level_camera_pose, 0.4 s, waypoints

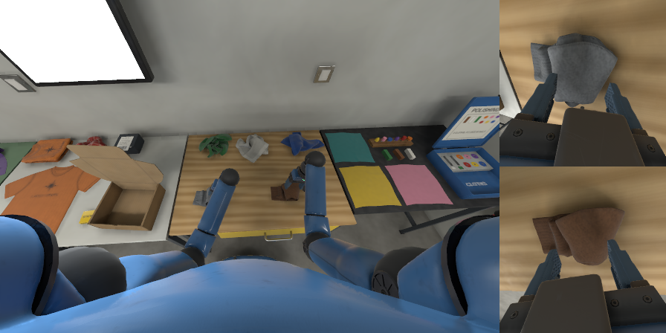R 224 761 393, -17 98 -1, 98 17 6, 68. L -162 783 354, -37 92 8, 90 38 -20, 70. Base. Head 0 56. Camera 1642, 0 83 56, 100 0 0
R556690348483598499598517506068 L459696338463592508590538480070 B500500500 E500500

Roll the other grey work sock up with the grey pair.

R556690348483599499598517506068 L458701339459590510588543478070 B501499500
